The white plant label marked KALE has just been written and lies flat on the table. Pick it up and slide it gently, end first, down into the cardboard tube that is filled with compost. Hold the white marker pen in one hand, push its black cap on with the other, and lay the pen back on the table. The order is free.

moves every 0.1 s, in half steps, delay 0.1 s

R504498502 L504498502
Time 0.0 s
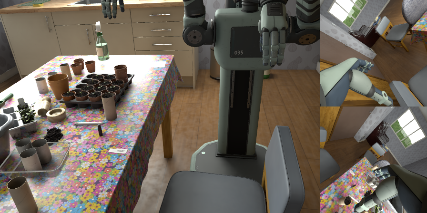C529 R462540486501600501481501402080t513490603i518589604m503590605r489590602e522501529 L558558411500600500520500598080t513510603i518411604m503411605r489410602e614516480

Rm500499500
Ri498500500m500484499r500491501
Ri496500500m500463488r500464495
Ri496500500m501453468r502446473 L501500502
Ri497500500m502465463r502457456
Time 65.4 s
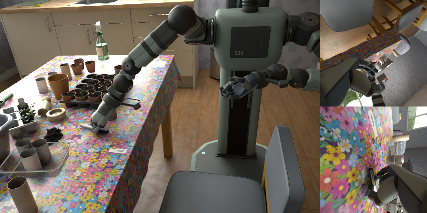C529 R433638462458586529456508411001t516530590i515550591m505538553r491536547e514547475 L547595451425448460557418499030t513482604i520439605m505439605r491466555e666609462

hold
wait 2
Rt500504498i501497499
Rt500501500i500499500
Rt500499500i500501500
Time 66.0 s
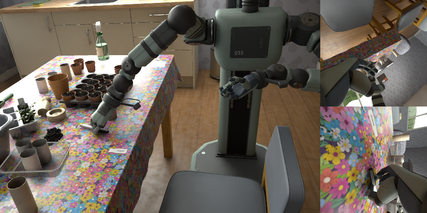C529 R433638462458586529455508411001t515530590i515550591m505538553r491536547e514547475 L547595451425448460557418499030t513482604i520439605m505439605r491466555e666609462

hold
R501498502t500499500i500501500
Rt500499500i500501500
Rt500495500i499505500
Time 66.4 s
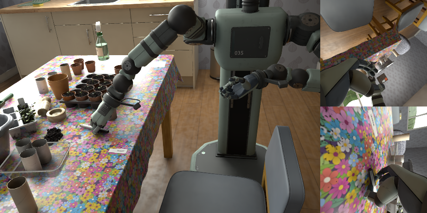C529 R433638462458586529456508411004t515528591i515552591m505538553r491536547e514546475 L547595451425448460557418499030t513482604i520439605m505439605r491466555e666609462

Rt499490501i499510500m500499504r500499503
Rt498489499i498512500m500498506r500498505
Rt498492500i499508500m500499506r500498506
Ri499505500m500500505r500499505
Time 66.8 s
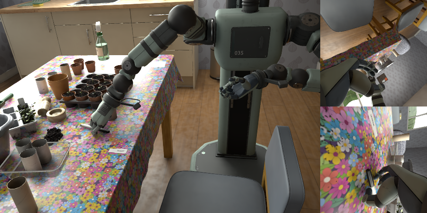C529 R433638462458586529456508411019t514517590i514563591m505536558r491534552e514546475 L547595451425448460557418499030t513482604i520439605m505439605r491466555e666609462

Rm500501504
R501490502t500499500
R503474501
R507456496500498500500i500499501
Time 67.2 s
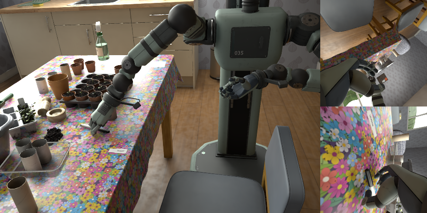C529 R433636462458586529456508411022t514516591i513565591m505537562r491534555e515545476 L547595451425448460557418499030t513482604i520439605m505439605r491466555e666609462

R515444483498496501500i500498500
R531448466499492503500
R548464448499488506500i500499500
R558480435497484507500
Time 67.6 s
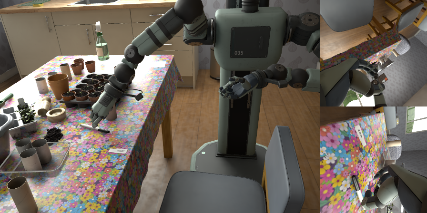C529 R440626454455585525461507408022t513515591i513563591m505537562r491534555e523539477 L547595451425448460557418499030t513482604i520439605m505439605r491466555e666609462

R561490428497484507500
R561496428495484508500e539500499
R562498430495482508500e519486507
R555502434496484505500e503486508
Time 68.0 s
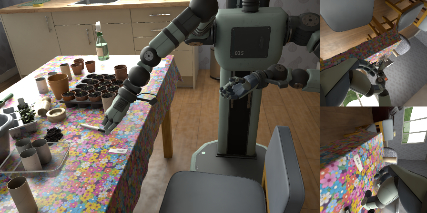C529 R453625438447583517473502404022t513515591i513563592m505537562r491534555e532537477 L547595451425448460557418499030t513482604i520439605m505439605r491466555e666609462

R544516446498488504500e491498501
R533532462498490504500e487512494
R517538482
R507532496
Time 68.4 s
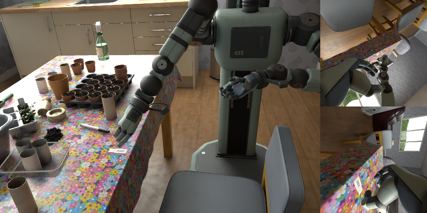C529 R460631429444582512480500402022t513515591i513563592m505537562r491534555e530539476 L547595451425448460557418499030t513482604i520439605m505439605r491466555e666609462

R503516501
hold
hold
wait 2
R498498501
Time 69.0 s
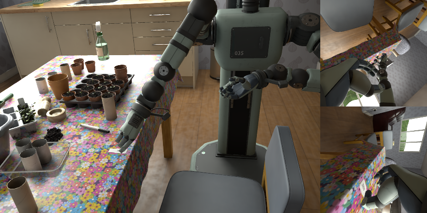C529 R460633429444582512480500402022t513515591i513563592m505537562r491534555e530540476 L547595451425448460557418499030t513482604i520439605m505439605r491466555e666609462

hold
R498500501
R499500503
hold
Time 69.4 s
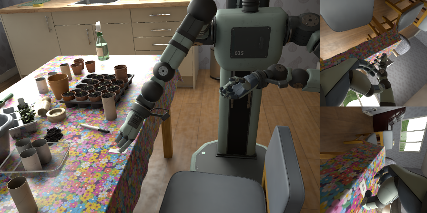C529 R460633429444582512480500402022t513515591i513563592m505537562r491534555e530541475 L547595451425448460557418499030t513482604i520439605m505439605r491466555e666609462

hold
R501500502
R500504504
R499508506
R497508507500502500500
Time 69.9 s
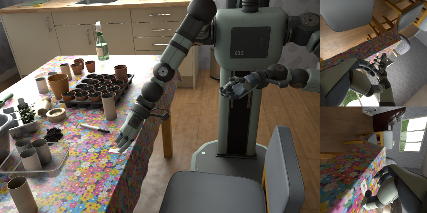C529 R459634429444582512480500402022t513515591i513563592m505537562r491534555e529541475 L547595451425448460557418499030t513482604i520439605m505439605r491466555e666609462

R497508507
R499510506
R499510503
R501510502
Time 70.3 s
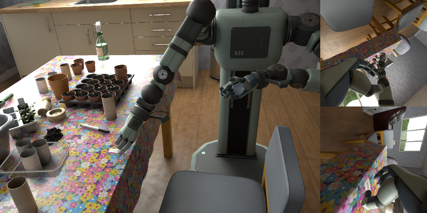C529 R459636430444582512479500402022t513515591i513563592m505537562r491534555e529543474 L547595451425448460557418499030t513482604i520439605m505439605r491466555e666609462

R501510502
R501508502
R501506502
R501508502
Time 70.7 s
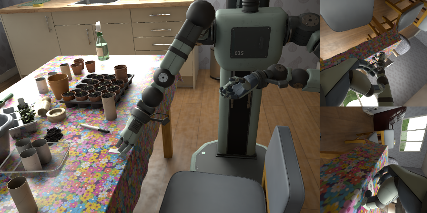C529 R459638430444582512479500402022t513515590i513563592m505537562r491534555e528544474 L547595451425448460557418499030t513482604i520439605m505439605r491466555e666609462

R501498502
hold
hold
hold
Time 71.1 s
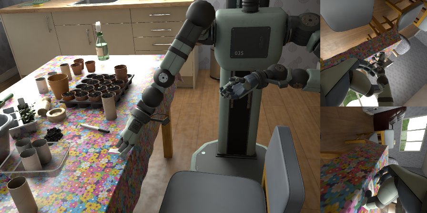C529 R459638430444582512479500402022t513515590i513563592m505537562r491534555e529544474 L547595451425448460557418499030t513482604i520439605m505439605r491466555e666609462

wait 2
Rt500501500i500499500
Rt501504500i501496500
Rt501505500i501495500
Ri501495500
R499500503i500495500
Rt500502500i500495500
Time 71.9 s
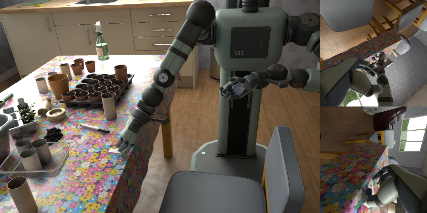C529 R459638430444582512479500402014t514520591i514558592m505537562r491534555e528544474 L547595451425448460557418499030t513482604i520439605m505439605r491466555e666609462

R499502503t500502500i500495500
Rt501503500i501495500
R501502502t501503500i501495500
Rt501504500i501495500
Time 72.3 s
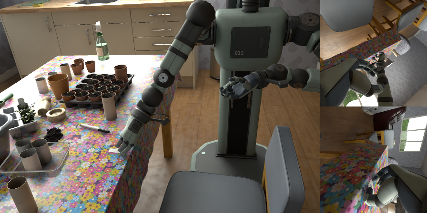C529 R459638430444582512479500402009t514522591i515553592m505537562r491534555e528544474 L547595451425448460557418499030t513482604i520439605m505439605r491466555e666609462

Rt500501499i500498499
Rt500503498i500496498m500500497r500500498
R499502503
Rt501505498i501495498r500500497
Rm500500497
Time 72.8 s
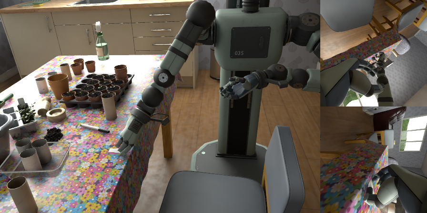C529 R459638430444582512479500402009t514523591i515553592m505537559r491534553e528544474 L547595451425448460557418499030t513482604i520439605m505439605r491466555e666609462

hold
Rm500500497r500500498
R501498502
R501496502t500504498m500500498r500501498
R500492500t500503499i501495498
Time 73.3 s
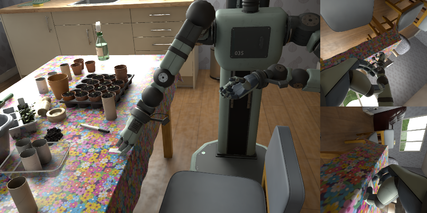C529 R459638430444582512479500402009t515523591i515553592m505537556r491534551e528544474 L547595451425448460557418499030t513482604i520439605m505439605r491466555e666609462

R499486503t500502499i501496498r500501499
R499482503m500500501r500501500
R501478502r500500501
R501476502t499502499m500500502
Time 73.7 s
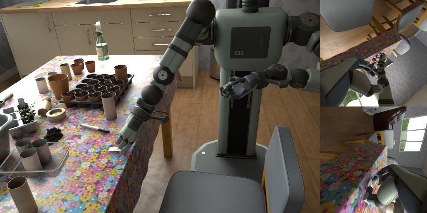C529 R459635430444582512479500402009t515523591i515553592m505537555r491535549e529541475 L547595451425448460557418499030t513482604i520439605m505439605r491466555e666609462

R499472503
R499464503
R498452511496502493500
R492438521491506487500
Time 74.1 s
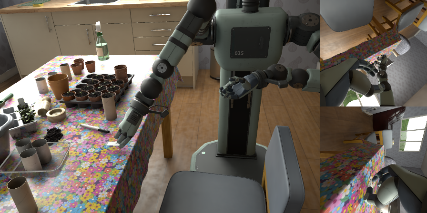C529 R459629430445583512479500402009t514523591i515553592m505537557r491535550e529535478 L547595451425448460557418499030t513482604i520439605m505439605r491466555e666609462

R486436537485510476500
R480444551478514466500
R476456558474516460500
R475464561474518460500
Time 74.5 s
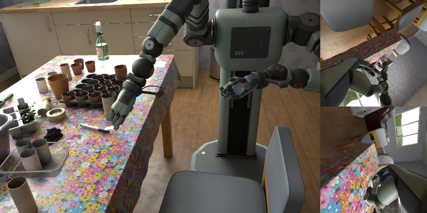C529 R456616438464593504470492405009t514523591i515553592m505537557r491535550e518522491 L547595451425448460557418499030t513482604i520439605m505439605r491466555e666609462

R478466562476518458500
R479468561475516457500
R478468562473516458500
R479468563474518460500e441488578
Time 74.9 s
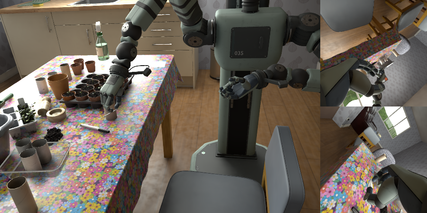C529 R452609451495599487454486412009t514523591i515553592m505537557r491535550e502514510 L547595451425448460557418499030t513482604i520439605m505439605r491466555e666609462

R480468562474518460500e455498560
R479470561474516460500e459506547
R479472561474516460500e460510542
R480470562474516460500e462514541
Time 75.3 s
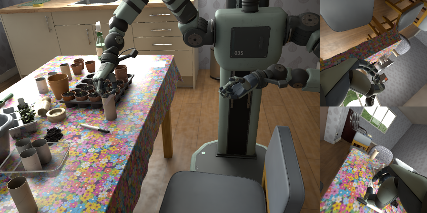C529 R449602463522592466438486423009t514523591i515553592m505537557r491535550e493515522 L547595451425448460557418499030t513482604i520439605m505439605r491466555e666609462

R480470562474516460500e463518538
R482472561474518460500e460520535
R483476556475516461500e462524529
R487480551477514465500e464526530
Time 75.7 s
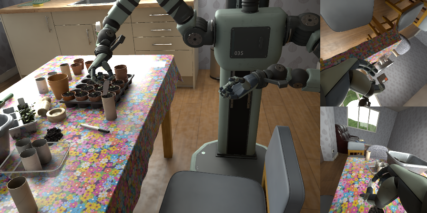C529 R445596476542573446425494434009t514523591i515553592m505537557r491535550e485519530 L547595451425448460557418499030t513482604i520439605m505439605r491466555e666609462

R491498539483510473500e467526530
R496520524488506484500e467528523
R499522513493504493500
R500510504
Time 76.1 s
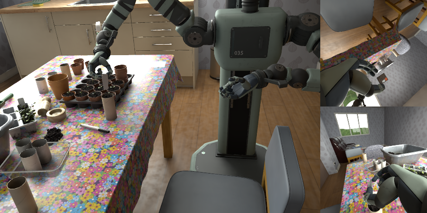C529 R443597483549557435420500440009t514523591i515553592m505537557r491535550e478524536 L547595451425448460557418499030t513482604i520439605m505439605r491466555e666609462

hold
hold
hold
hold
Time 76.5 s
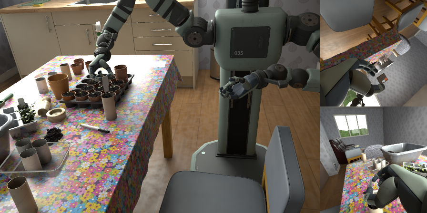C529 R443598483549557434420500440009t514523591i515553592m505537557r491535550e478524536 L547595451425448460557418499030t513482604i520439605m505439605r491466555e666609462

hold
hold
R504498502
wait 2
R503506498499500498500
R506514494
R506518494496500498500
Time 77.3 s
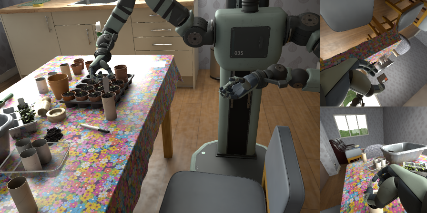C529 R443599482550557434420500440009t514523591i515553592m505537557r491535550e477525536 L547595451425448460557418499030t513482604i520439605m505439605r491466555e666609462

R505520497
R504522500
R504522500
R503522498
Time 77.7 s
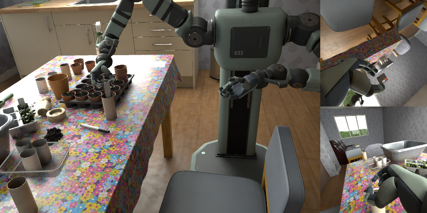C529 R444604481550555433420500440009t514523591i515553592m505537557r491535550e474529536 L547595451425448460557418499030t513482604i520439605m505439605r491466555e666609462

R503522501
R501520502
R503518501501500502500
R504514500505500504500
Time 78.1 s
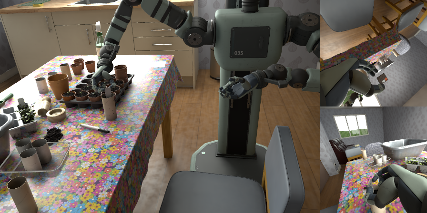C529 R444609481550556433420500440009t514523591i515553592m505537557r491535550e472532536 L547595451425448460557418499030t513482604i520439605m505439605r491466555e666609462

R506510498508500505500
R503504498505500504500
R503500501
hold
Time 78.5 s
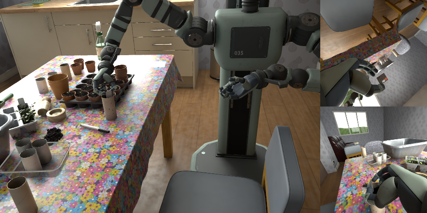C529 R444611481548559435420500440009t514523591i515553592m505537557r491535550e473531534 L547595451425448460557418499030t513482604i520439605m505439605r491466555e666609462

hold
hold
hold
hold
